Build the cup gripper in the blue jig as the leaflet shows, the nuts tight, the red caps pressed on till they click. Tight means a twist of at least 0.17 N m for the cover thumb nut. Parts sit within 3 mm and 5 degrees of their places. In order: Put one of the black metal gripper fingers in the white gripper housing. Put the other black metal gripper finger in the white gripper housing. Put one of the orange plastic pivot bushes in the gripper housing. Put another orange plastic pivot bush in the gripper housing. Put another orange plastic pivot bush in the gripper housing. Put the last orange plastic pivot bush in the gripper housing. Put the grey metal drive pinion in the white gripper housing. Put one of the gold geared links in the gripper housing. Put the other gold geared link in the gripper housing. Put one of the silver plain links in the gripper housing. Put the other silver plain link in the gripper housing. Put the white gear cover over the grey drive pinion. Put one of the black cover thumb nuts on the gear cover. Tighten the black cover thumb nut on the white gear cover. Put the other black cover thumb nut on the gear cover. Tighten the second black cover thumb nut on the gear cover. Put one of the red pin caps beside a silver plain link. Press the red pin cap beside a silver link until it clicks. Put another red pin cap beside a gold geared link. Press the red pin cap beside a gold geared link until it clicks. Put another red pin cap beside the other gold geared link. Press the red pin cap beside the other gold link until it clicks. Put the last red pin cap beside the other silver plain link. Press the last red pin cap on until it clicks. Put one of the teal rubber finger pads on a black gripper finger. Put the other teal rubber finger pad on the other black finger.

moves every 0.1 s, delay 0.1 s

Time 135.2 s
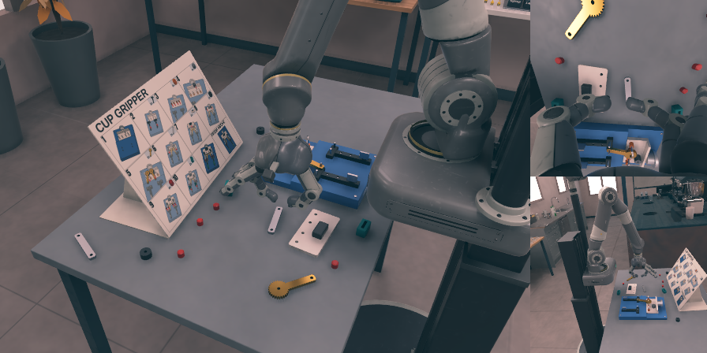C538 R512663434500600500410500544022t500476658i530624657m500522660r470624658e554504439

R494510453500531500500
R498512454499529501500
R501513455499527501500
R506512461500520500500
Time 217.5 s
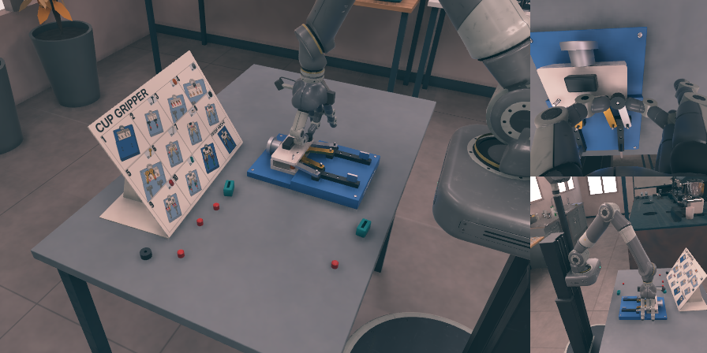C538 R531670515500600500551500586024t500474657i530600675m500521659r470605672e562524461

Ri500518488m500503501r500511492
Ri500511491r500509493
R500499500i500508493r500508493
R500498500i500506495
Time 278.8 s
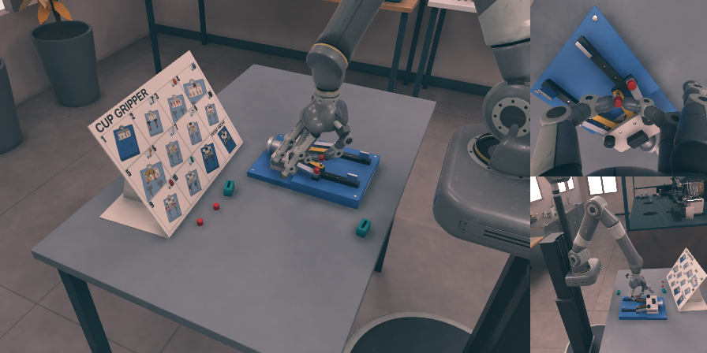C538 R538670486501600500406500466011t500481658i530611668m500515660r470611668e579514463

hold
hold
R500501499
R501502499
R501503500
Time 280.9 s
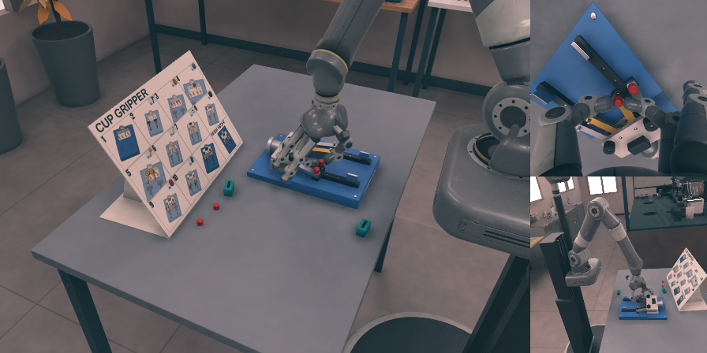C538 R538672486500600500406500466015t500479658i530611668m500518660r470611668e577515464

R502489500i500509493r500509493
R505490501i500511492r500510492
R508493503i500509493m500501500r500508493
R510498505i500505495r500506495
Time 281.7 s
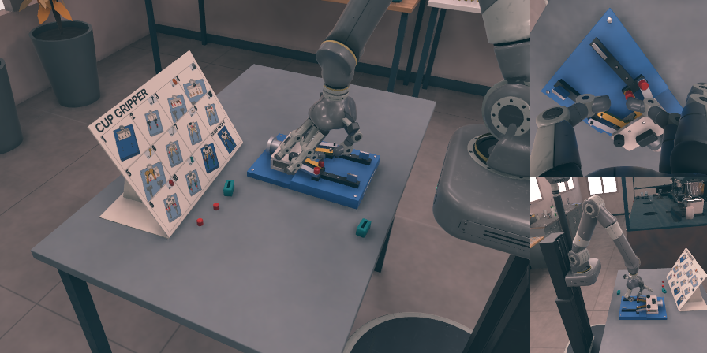C538 R543668488500600500406500466023t500476658i530621661m500522660r470624658e583512463

R500507500i500503497
R501506500i500503497
R501506500
R502505500i500503497m500502502
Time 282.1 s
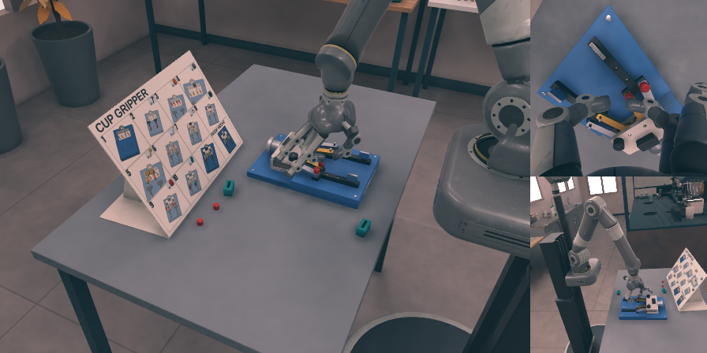C538 R542671488500600500406500466022t500476658i530619662m500521658r470624657e581514464

Ri500506495m500502503
Rm500503504
Ri500505496m500503505
Ri500503497
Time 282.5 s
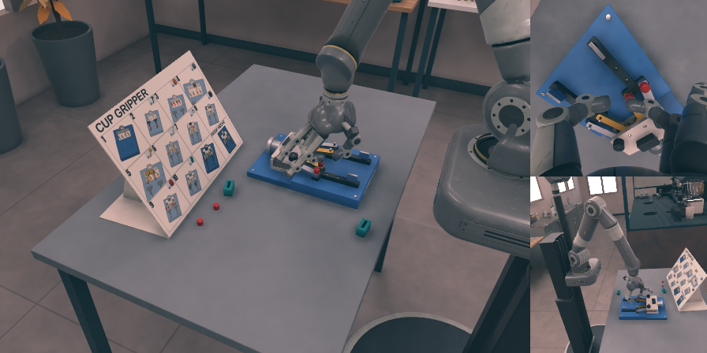C538 R542671488499600500406500466022t500476658i530622660m500521657r470624657e581514464

R502501500m500503506
R501498500
R501494500m500503505
R499491499
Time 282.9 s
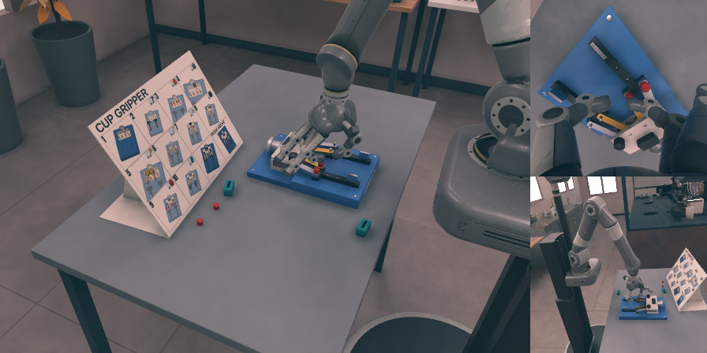C538 R543670488500600500406500466022t500476658i530624657m500522660r470624657e582513464

R494490496m500501500
R487491493500499500500m500499497
R476494488500495500500m500498497
R466497482500491500500
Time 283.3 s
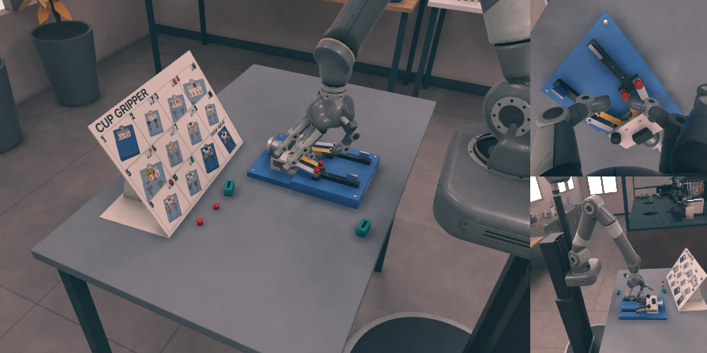C538 R540666486500600500406500465024t500476658i530625657m500524662r470624657e583511461

R455500477500485500500
R449502473500480500500
R446503471500477500500
R446504471500475500500
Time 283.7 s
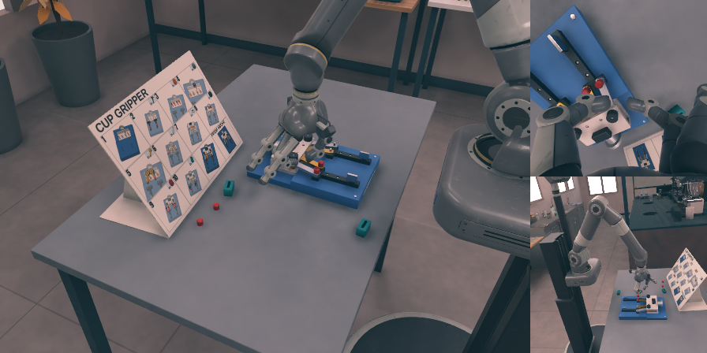C538 R519666475500600500418500442023t500476658i530625657m500522661r470624657e571516458

R446504471500474500500
R445505471500474501500
R445505471500475501500
R446505471500476501500
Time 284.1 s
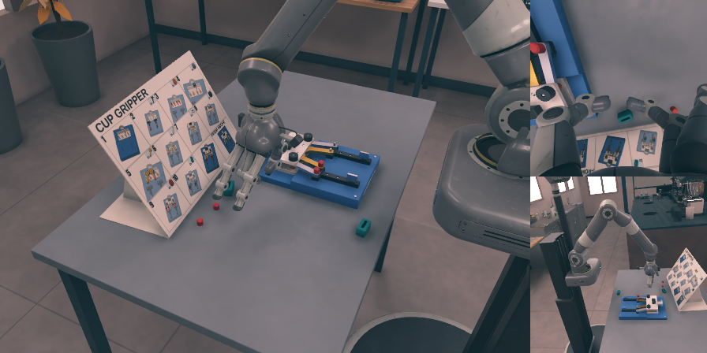C538 R498668463501600500443501418023t500476658i530625657m500522661r470624657e561523458

R448506472500478501500
R451506473500481501500
R458506477500486501500
R466506482500491501500
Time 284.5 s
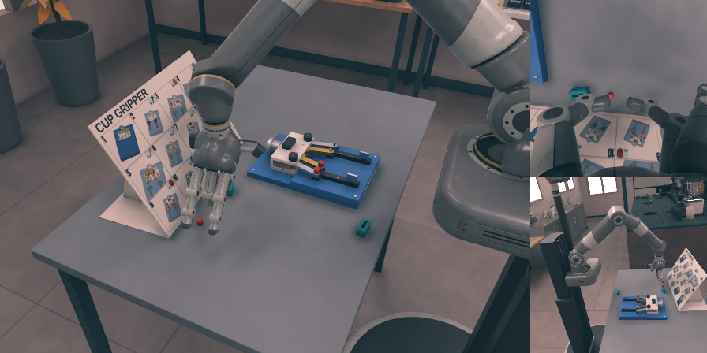C538 R472670449501600500477501403023t500476658i530625657m500522661r470624657e544537454

R478507489
R488506494500499501500
R496503498
R500501500
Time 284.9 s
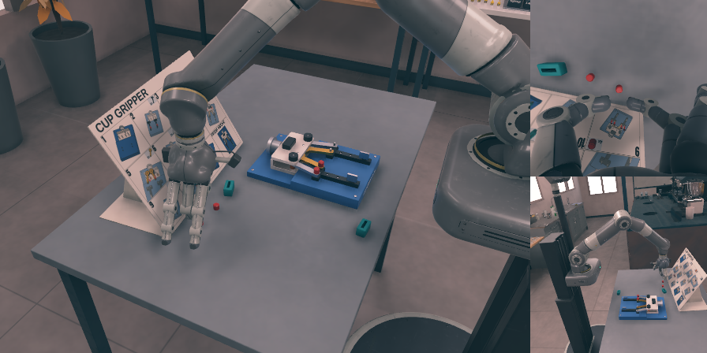C538 R464673444501600501483501402023t500476658i530625657m500522661r470624657e540542453

hold
hold
R500506500
R501514499
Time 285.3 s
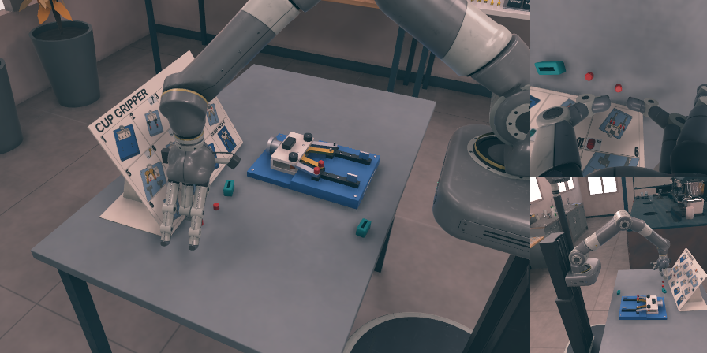C538 R464673444500600501483501402023t500476658i530625657m500522661r470624657e540542453

R501520500
R500521500
R500518500
R500513500
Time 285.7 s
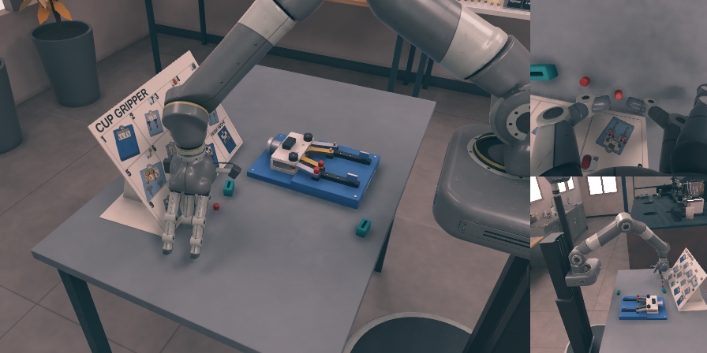C538 R464681444501600500482501402023t500476658i530625657m500522661r470624657e537546453

R500509500
R500505500
R500502500
hold
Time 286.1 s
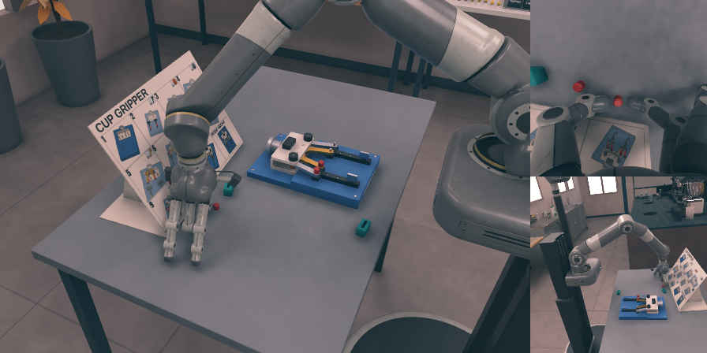C538 R464685444500600500483501402023t500476658i530625657m500522661r470624657e536549453

hold
hold
Rt500504500m500494499
R500500500
Rt500504500m500495500
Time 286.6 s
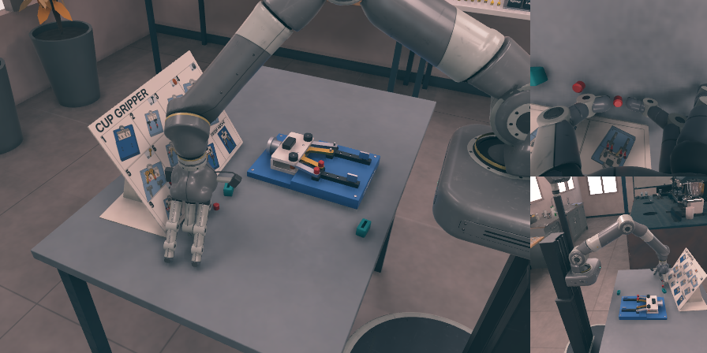C538 R464686444500600501483501402019t500477658i530625657m500520660r470624657e536549453

Rt500504500m500495500
Rm500495500
Rt500499500m500499500
Rt500500499i500497503m500498498r500497503
R500501500i500493506r500494505
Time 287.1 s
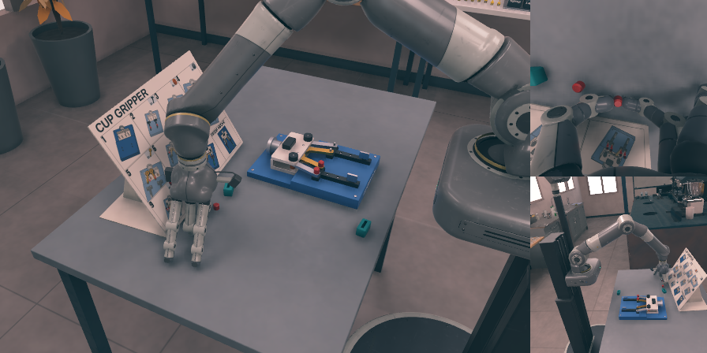C538 R464686444500600501483501402012t500480658i530625657m500515661r470624657e536549453

Rt500502499i500493506m500496499r500493506
Ri500495504m500497499r500492506
Ri500495504r500492506
Ri500495504r500493505
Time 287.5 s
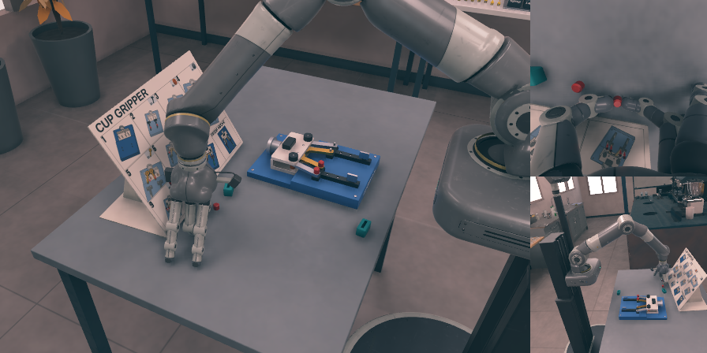C538 R464686444500600500483500402011t500480658i530619662m500514660r470618662e536549453

Rt500502499i500495504r500493505
hold
R500499501
R500495501
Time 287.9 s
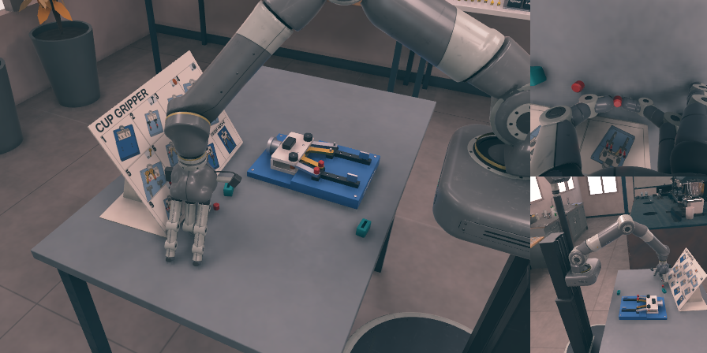C538 R464685444500600500483500402011t500480658i530617664m500514660r470616664e536549454

R501489500
R501484500
R505484503
R512487508500501499500
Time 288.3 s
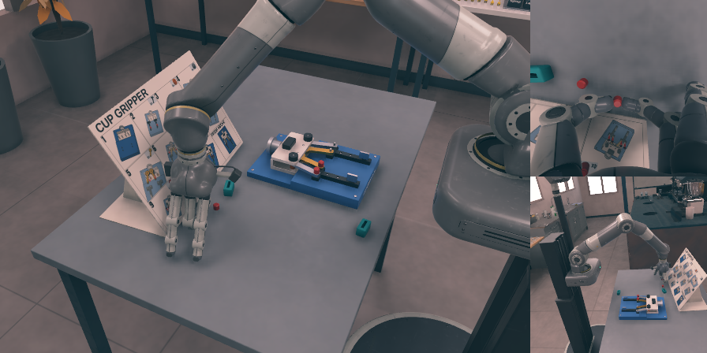C538 R464681444500600500483500402011t500480658i530614666m500514660r470611667e537546453

R520489514500506500500
R526490518500513500500
R530489521500521500500
R534488525500528499500
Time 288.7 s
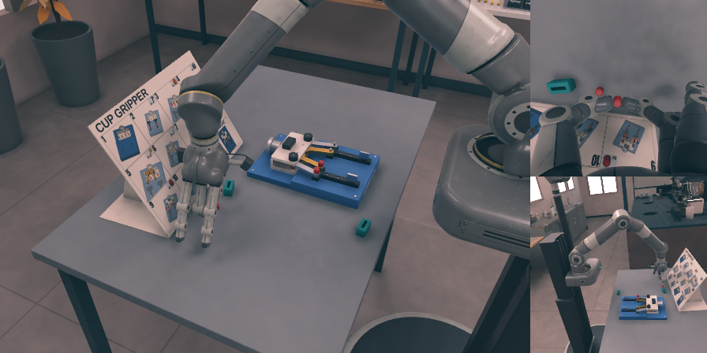C538 R472676450500600501473500404011t500480658i530614666m500514660r470611667e544538455

R537487526500533499500
R537487527500536500500
R536488526500537500500
R536488525499538499500
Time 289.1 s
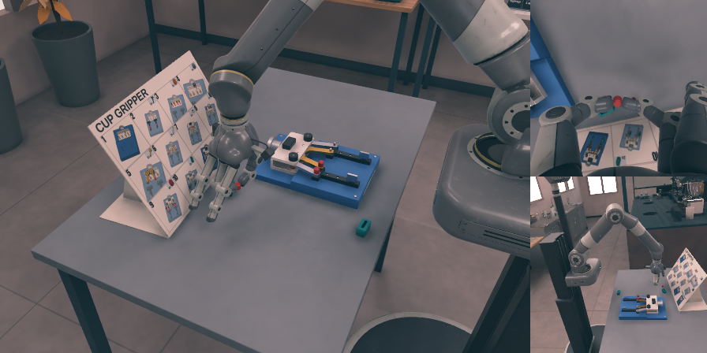C538 R488670461500600501431500428011t500480658i530614666m500514660r470611667e554528456

R535488524499538499500
R535489525500538500500
R534489524501538499500
R534489524500538499500
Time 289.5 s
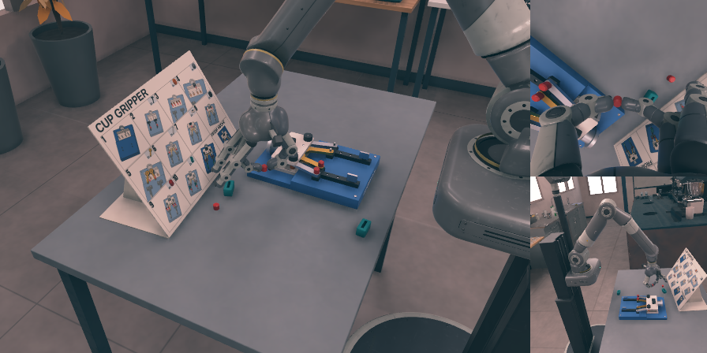C538 R503665473499600500402499479011t500480658i530614666m500514660r470611667e563519455

R534490524500538500500
R535491525500538500500
R536491526500537499500
R536492526500536499500
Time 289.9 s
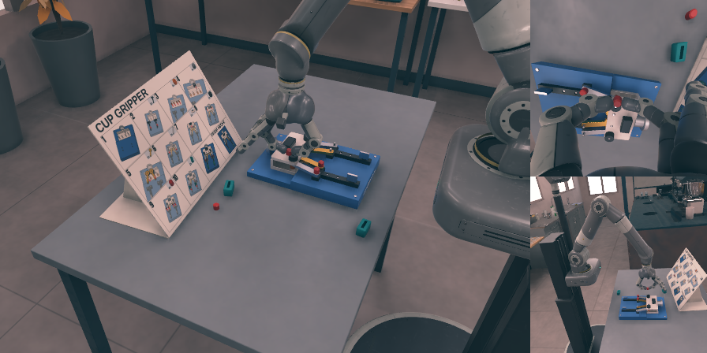C538 R520660485500600500411499545011t500480658i530614666m500514660r470611667e573513453

R537495526500535499500
R538498527500534500500
R535503525500529500500
R530508521500523499500
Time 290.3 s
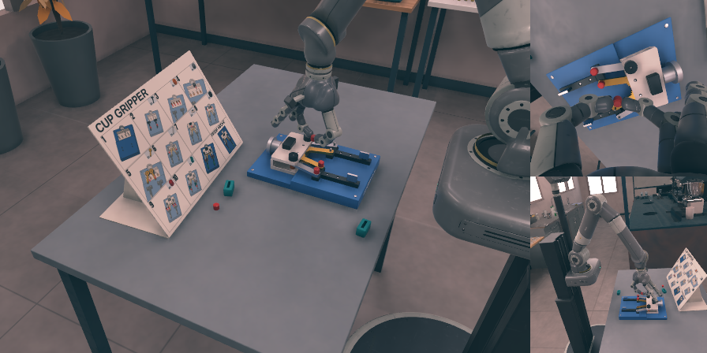C538 R535658496500600500441500581011t500480658i530614666m500514660r470611667e578511453

R522515516500517499500
R514522510500509500500
R508522506501504500500
R503516502
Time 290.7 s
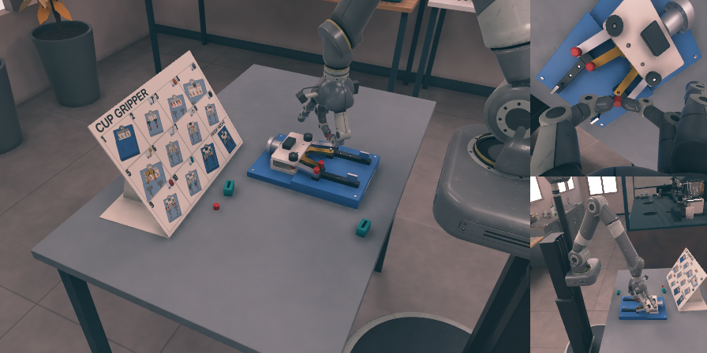C538 R545665503500600499465501594011t500480658i530614666m500514660r470611667e577513459

R501509500
hold
hold
hold
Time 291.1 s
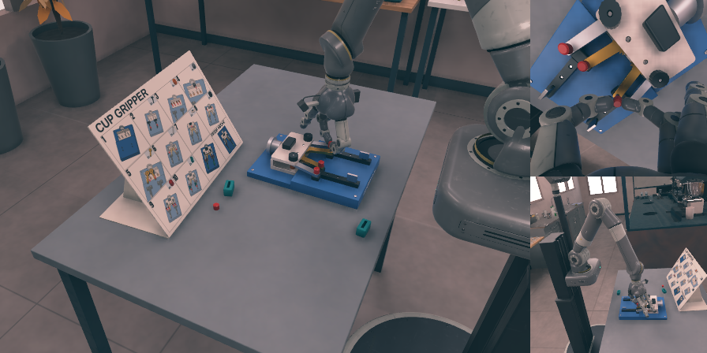C538 R546670504500600500466500594011t500480658i530614666m500514660r470611667e574516462

R500501500
R501502500
R501502500
R501502500
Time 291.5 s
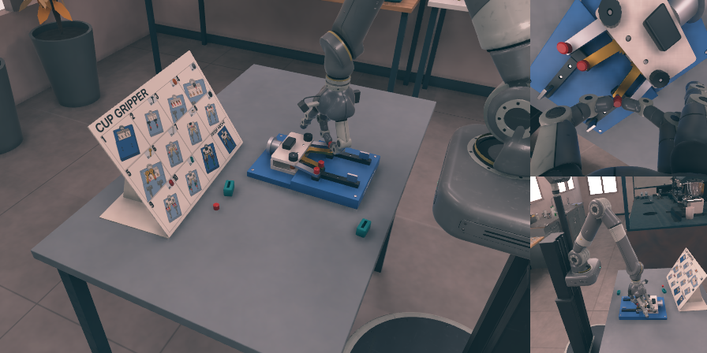C538 R546670504500600500466500594011t500480658i530614666m500514660r470611667e574516462

R500504500
R500505500
R500503500
R500502500
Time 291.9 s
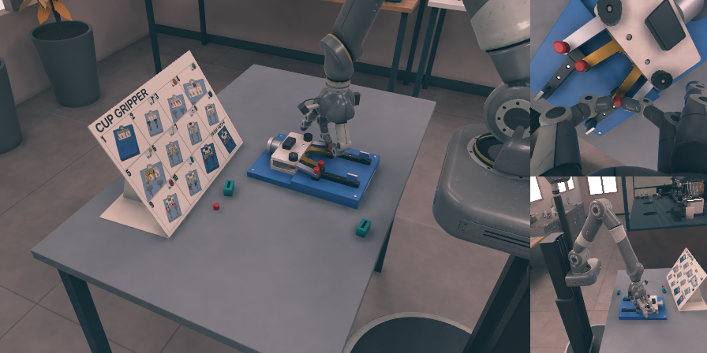C538 R546672504500600500466500594011t500480658i530614666m500514660r470611667e573517463

hold
hold
hold
hold
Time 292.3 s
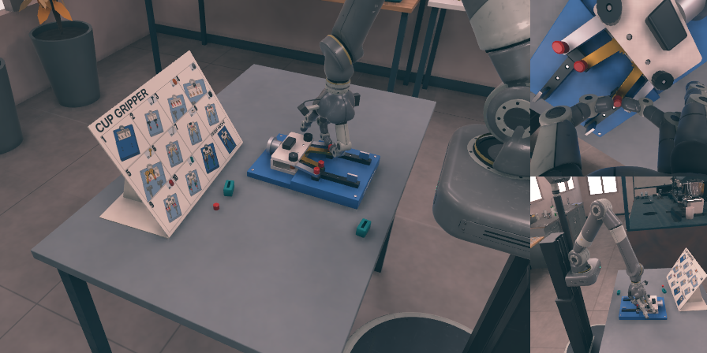C538 R546672504500600500466500594011t500480658i530614666m500514660r470611667e573517463

Rt500501500m500499500
Rt500499500m500499500
Rt500498500m500502500
Rt500497500m500503500
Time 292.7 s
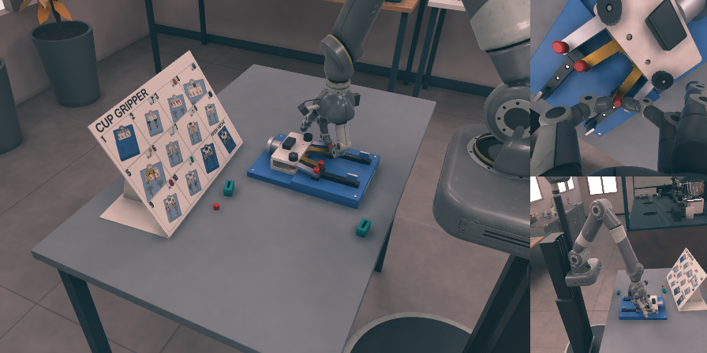C538 R546672504500600500466500594012t500479658i530614666m500515660r470611667e573517463

R500498500t500496500m500504500
R500496500i500502499m500506500r500502498
R500492499t500499500i500506495r500508494
R501489498i500508494r500511492
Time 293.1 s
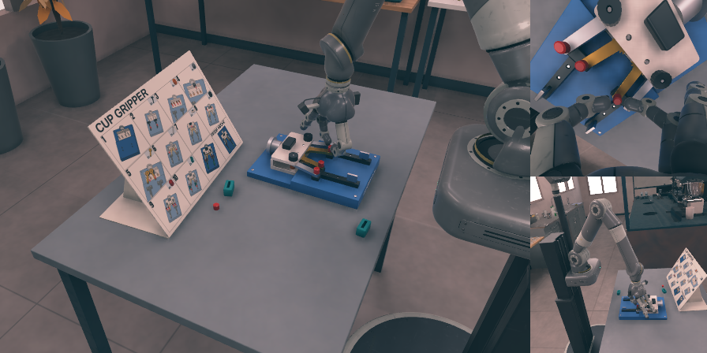C538 R546671504500600500466500594021t500476658i530616665m500520660r470612667e574517463

R502490494i500508493
R503494491i500505496r500506495
R504498489i500504496r500504497
R503502490
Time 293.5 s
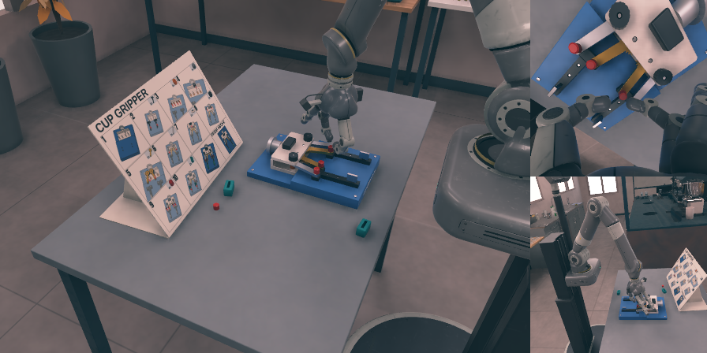C538 R547667501500600501466500594023t500476658i530623659m500522660r470622659e576514459

R502505493
R501506497
R500507500
R500506500
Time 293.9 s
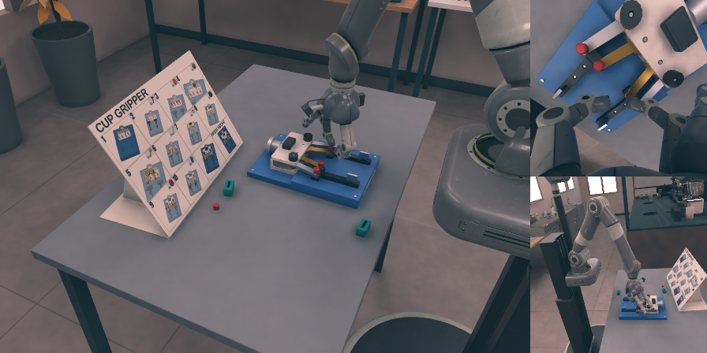C538 R548670499500600501466500594022t500476658i530624657m500522660r470625657e575514459

R500506500
R501506499
hold
Rm500502503
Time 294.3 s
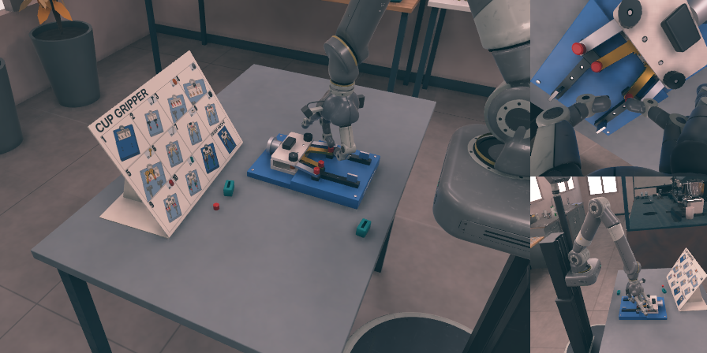C538 R548671499500600501466499594021t500476658i530624657m500521658r470625657e575515460

R501504498m500503504
hold
Rm500503505
R500501499
R500498499m500504506
R500494499
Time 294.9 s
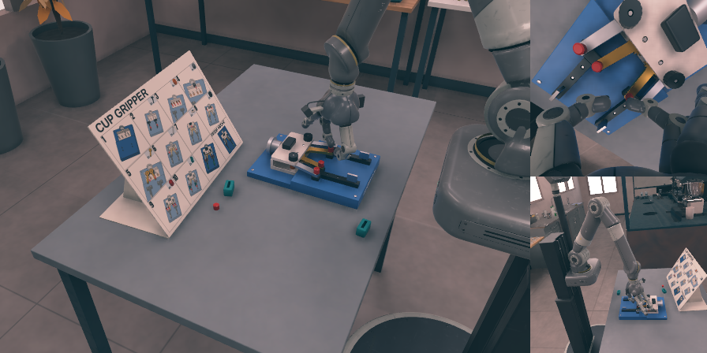C538 R548670499500600501466499594022t500476658i530624657m500521660r470625657e575514459

R500489499
R500480499499498500500m500501500
R498471499500495500500m500498497
R494467497500487500500
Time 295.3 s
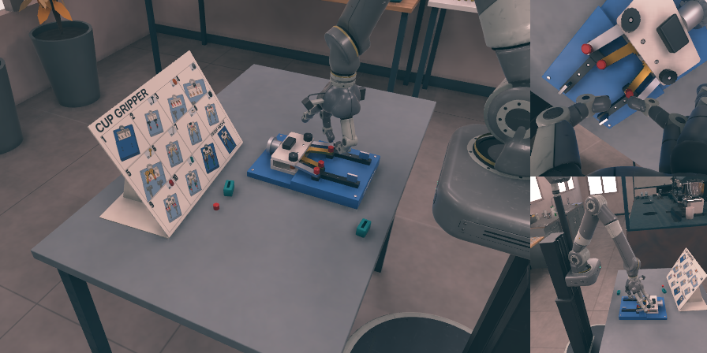C538 R547663498500600500464500593025t500476658i530624657m500524663r470625657e578512456

R488468494500479499500
R478474489500472499500
R470481485499467499500
R465491483499463499500
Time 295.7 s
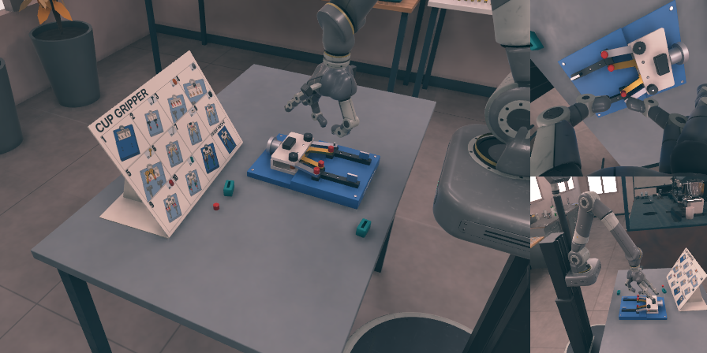C538 R540650494500600501433499575023t500476658i530624657m500522661r470625657e585506449

R464499482500462500500
R465504482500461500500
R466507482499461500500
R466510483499461500500
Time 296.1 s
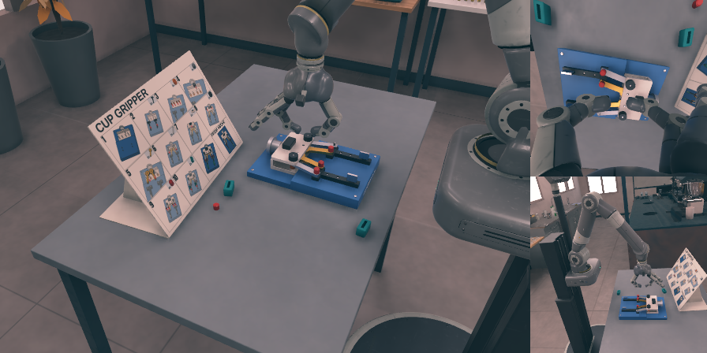C538 R523651485501600500401501517023t500476658i530624657m500522661r470625657e580509450

R468511484500461500500
R469511483500461501500
R468512483499461501500
R468513484500461500500
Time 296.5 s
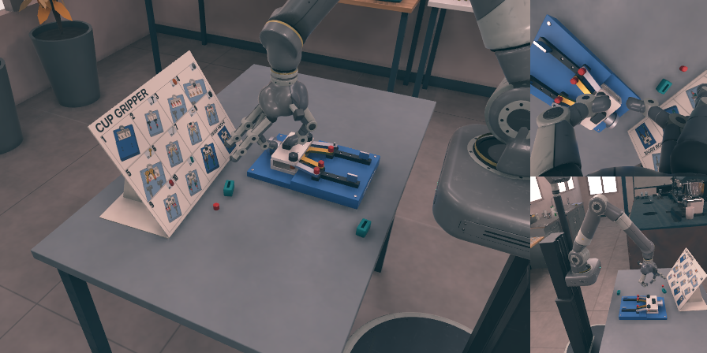C538 R511655478501600500407501464023t500476658i530624657m500522661r470625657e574512453

R468514484500461501500
R467514483500461501500
R467514483500461501500
R466515483500462500500
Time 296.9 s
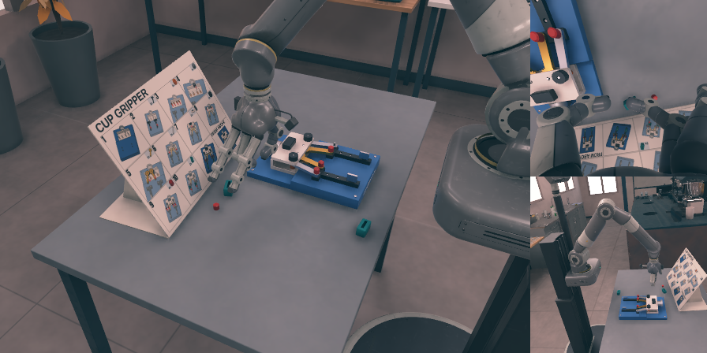C538 R495662470501600500451501413023t500476658i530624657m500522661r470625657e562522458

R465516482500464500500
R467515483500469501500
R470513484500474501500
R474511486500481501500
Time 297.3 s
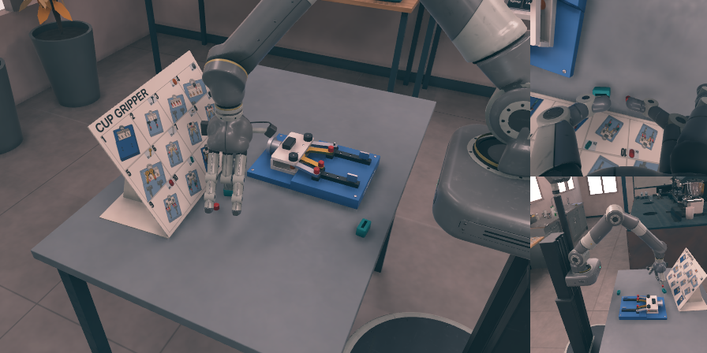C538 R480669462501600500498500400023t500476658i530624657m500522661r470625657e552532461

R477511488500489501500
R484509492500495501500
R491507495
R496504498
